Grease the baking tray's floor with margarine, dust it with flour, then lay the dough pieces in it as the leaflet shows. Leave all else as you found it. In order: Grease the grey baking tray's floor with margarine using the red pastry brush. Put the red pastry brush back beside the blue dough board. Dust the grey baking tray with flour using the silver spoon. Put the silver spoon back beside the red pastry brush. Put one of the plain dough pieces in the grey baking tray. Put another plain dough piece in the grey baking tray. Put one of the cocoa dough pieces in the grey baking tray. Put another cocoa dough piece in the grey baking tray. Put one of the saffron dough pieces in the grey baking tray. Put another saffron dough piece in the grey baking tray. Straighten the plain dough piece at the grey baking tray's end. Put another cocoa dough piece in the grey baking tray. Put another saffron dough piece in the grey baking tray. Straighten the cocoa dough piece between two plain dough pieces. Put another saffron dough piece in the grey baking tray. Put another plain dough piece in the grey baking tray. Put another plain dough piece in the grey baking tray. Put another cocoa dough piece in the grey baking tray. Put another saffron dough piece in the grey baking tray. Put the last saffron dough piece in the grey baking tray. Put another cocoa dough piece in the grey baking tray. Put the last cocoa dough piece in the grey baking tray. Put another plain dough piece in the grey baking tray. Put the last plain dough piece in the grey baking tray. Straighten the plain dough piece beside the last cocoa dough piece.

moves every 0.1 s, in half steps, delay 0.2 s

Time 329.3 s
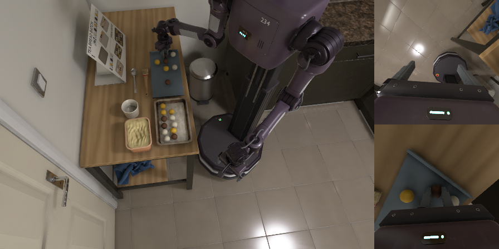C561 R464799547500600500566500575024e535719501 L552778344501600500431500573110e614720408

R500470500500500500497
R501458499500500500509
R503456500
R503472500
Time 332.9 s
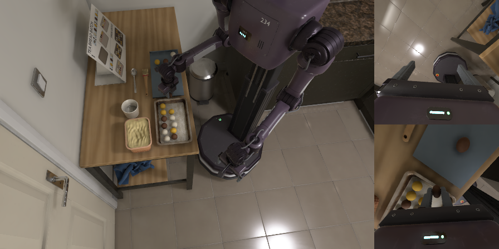C561 R477788456501600505567495574021e552717502 L552778343501600500431500573110e614720408

hold
hold
hold
hold
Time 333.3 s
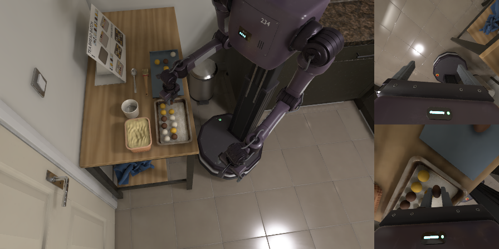C561 R479791448500600500567500574021e551717500 L552778343501600500431500573110e614720408

hold
R500500503
hold
hold
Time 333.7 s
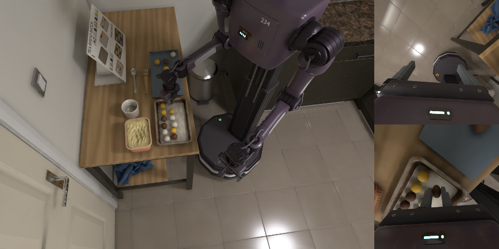C561 R479791448500600500567500574021e551717500 L552778343501600500431500573110e614720408

hold
hold
hold
hold
R500528500e486502502
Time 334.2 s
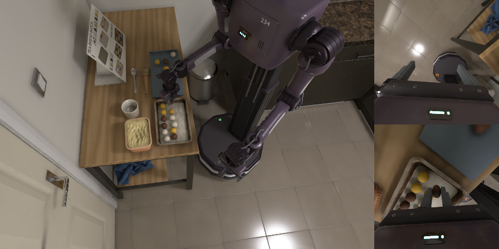C561 R478791448500600500567500574021e551717500 L552778343501600500431500573110e614720408

R501554499
R501546501
R501524501499500501510
R503510503
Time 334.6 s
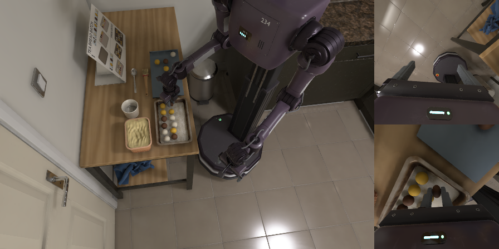C561 R479797448500600501567499574021e548718500 L552778343501600500431500573110e614720408

hold
hold
R501500501
hold
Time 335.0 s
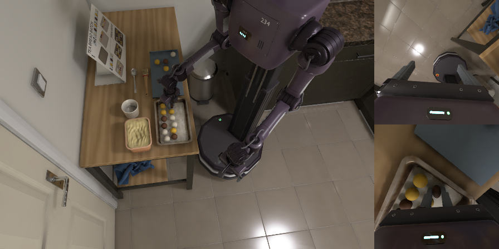C561 R478800448500600500567500574021e548718500 L552778343501600500431500573110e614720408

hold
hold
hold
hold
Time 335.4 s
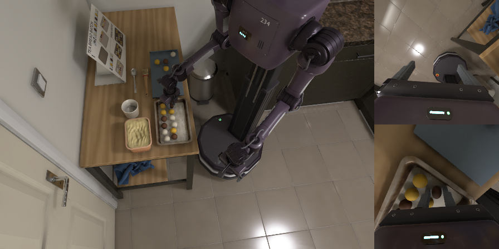C561 R478801448500600500567500574031e548718500 L552778343501600500431500573110e614720408

R501462501
R500428506501500499500
R492430536506498497500
R485450570512498495513
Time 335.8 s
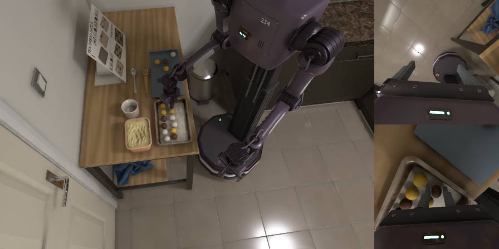C561 R478797448500600500567500574031e549718500 L552778343501600500431500573110e614720408

R478472592515498492500
R472490600516498491500
R470496602513498491500
R469494600509498492500
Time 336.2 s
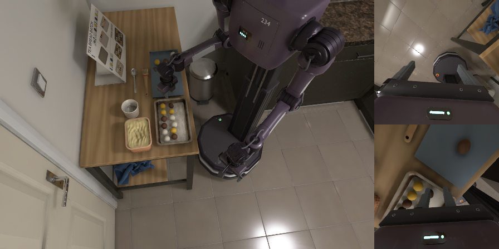C561 R475786462503600507566492574031e552717501 L552778343501600500431500573110e614720408

R468492599505498493500
R466490597502500493500
R467490594499500496500
R466490597496500498500
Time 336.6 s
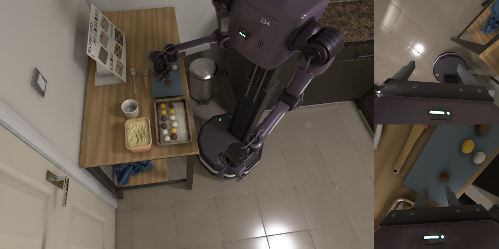C561 R468785484510599514564483575044e549718500 L552778343501600500431500573110e614720408

R468490599494500503500
R469490597493500507500
R472488598491500511500
R474492593489502512500
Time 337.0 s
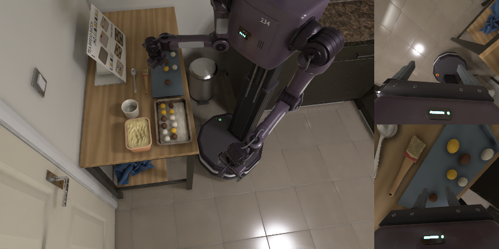C561 R460783505511599511564485575044e544719495 L552778343501600500431500573110e614720408

R477512585489502512500
R480530574491500511500
R491524543495500507500
R499506514
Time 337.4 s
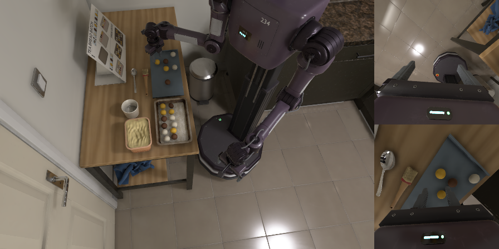C561 R454783526503600502565496576044e535720492 L552778344501600500431500573110e614720408

hold
hold
hold
hold
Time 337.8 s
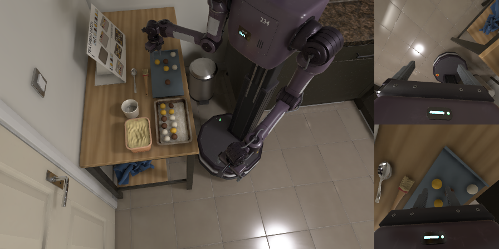C561 R453786532500600500565500576044e532719493 L552777344501600500431500573110e614720408

R501538501e502498523
R503574500
R504564502
R503534500
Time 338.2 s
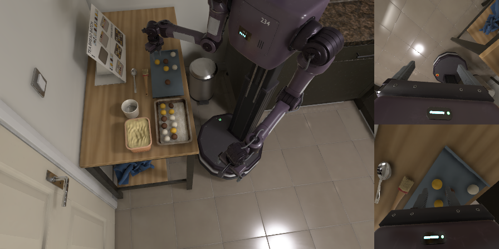C561 R453790531500600500565500576044e532719495 L552778343501600500431500573110e614720408

R501512499
hold
R503496500
R503498500501500501497
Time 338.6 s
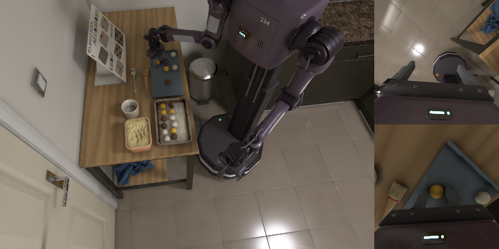C561 R453800532501600500565500576044e532719499 L552777344501600500431500573110e614720408

hold
hold
R503498500
R503498500499500501497
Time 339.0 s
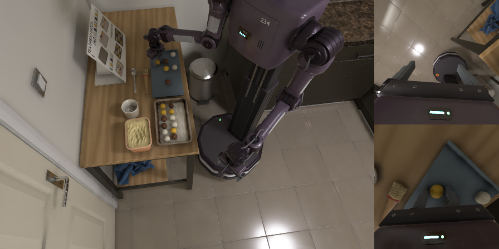C561 R453800532500600501565500576043e532719499 L552778344501600500431500573110e614720408

hold
R503498500500500500497
hold
R503498500500500500497
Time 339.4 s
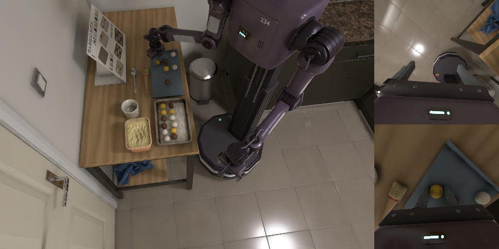C561 R453800532500600500565500576038e532719499 L552778344501600500431500573110e614720408

hold
R501498499500500500497
hold
hold
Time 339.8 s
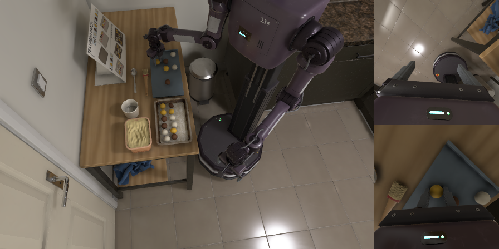C561 R453800532500600500565500576033e532719499 L552778344501600500431500573110e614720408

R503498500500500500497
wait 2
R501498501500500500497
hold
R501480499
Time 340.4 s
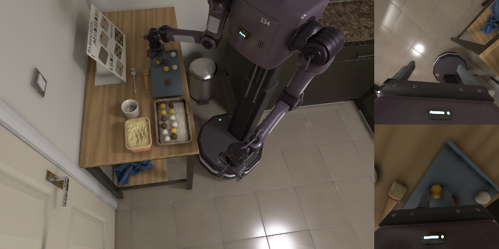C561 R453800532500600500565500576029e532719499 L552778344501600500431500573110e614720408

R501446499
R510430481503500497497
R523434447507502493500
R530450419511502488500
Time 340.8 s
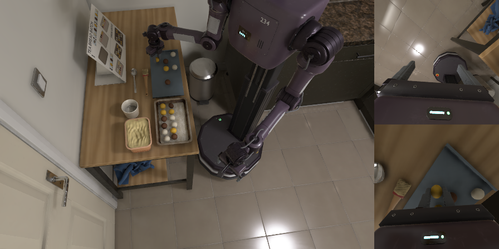C561 R453792531500600501565499576028e533719497 L552777344501600500431500573110e614720408

R533468406512500484500
R537482400514502485500
R538490399512502486500
R538492399510502491500
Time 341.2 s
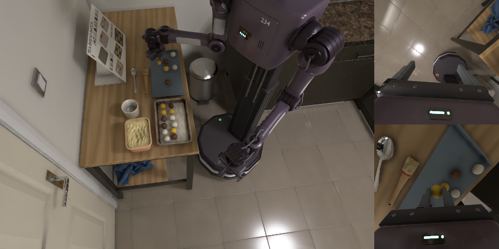C561 R459782513510599509565487574027e541719494 L552778343501600500431500573110e614720408

R538492399509502495500
R538496399
R538498399501502501500
R541500399501502504500
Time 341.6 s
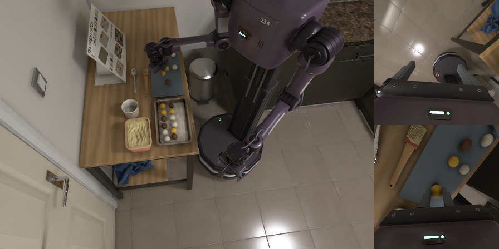C561 R467781490515597517566477572027e546718498 L552778344501600500431500573110e614720408

R539502400501502507500
R537504400500502508500
R538506399497500511500
R537506400497500511500
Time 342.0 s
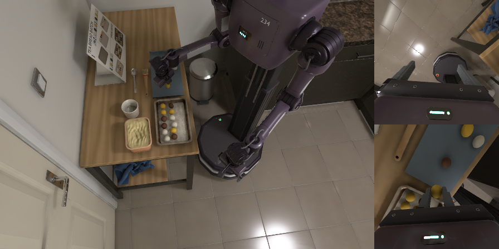C561 R475781468512598518568479571027e547718501 L552778343501600500431500573110e614720408

R538506399497502511500
R537506397494500511500
R537506397492500510500
R535504396493500507500
